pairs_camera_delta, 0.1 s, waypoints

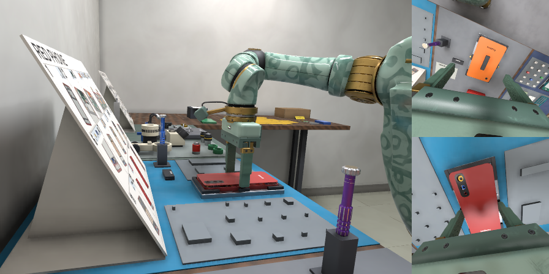R 68 84 639, -4 98 18, -26 -18 95, 76. L 232 -29 147, -4 98 18, 40 18 -90, 110. Base. Camera 221, 5 -98 -18

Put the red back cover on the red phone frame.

R: position x=+0 y=+1 z=+0 rotation rx=-0.1 ry=-0.1 rz=+0.3 grip=+2 | L: position x=+0 y=+0 z=+0 | base forward=+0 left=+1 turn_left=+0.0
